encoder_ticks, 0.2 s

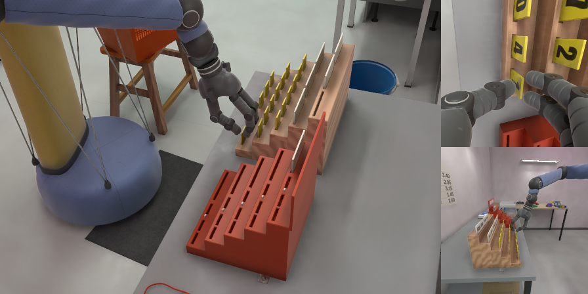R joints 105 71 -120 107 -57 -16 133, 745 -557 71, 37 -7 -93, 91 -16 38, 11, tips 0 -10 176, 15 24 178, -15 24 178. Torso joints 731. Base. Camera 938 -1644 1054, -16 71 -69, 98 18 -4
3240,2859,681,3268,1394,1872,3558,11,0,-10,176,15,24,178,-15,24,178,731,0,0,2048

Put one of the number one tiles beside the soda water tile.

3223,2858,681,3263,1413,1866,3551,12,0,-10,176,15,25,179,-15,24,179,731,0,0,2048
